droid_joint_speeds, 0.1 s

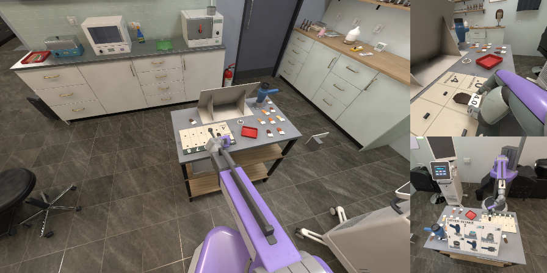R joints -36 72 99 -53 -48 134, 673 316 22, 52 38 -76, 58 -82 -2, 8, tips 19 26 121, 17 66 123, 7 32 70, -8 29 64, -17 31 56. Torso joints 663. Base. Head 20 50. Camera 25 197 819, 61 22 -77, 34 -94 0

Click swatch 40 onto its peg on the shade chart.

[0.00, 0.04, -0.006, 0.03, -0.02, -0.04, 1.00, 0.000, 0.000, 0.000, 0.000, 0.000, 0.000, 0.000, 0.000, 0.000, 0.000, 0.000, 0.000, 0.000, 0.000, 0.000, -0.002, 0.000, 0.000, 0.00, 0.00, 0.00]
